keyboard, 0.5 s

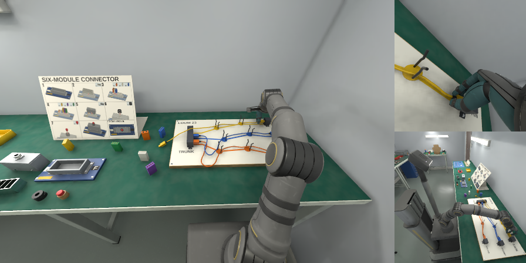R 336 433 578, 14 99 -4, 27 0 96, 12, tips 13 25 105, 18 44 106, 3 55 105. Base. Camera 475, 0 66 75, 100 0 0

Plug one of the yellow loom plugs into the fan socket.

> d12 r1 s2 x12 thumb 3 28 -12 index -2 -15 -9 middle 0 -9 -3 B 0 0 0.1
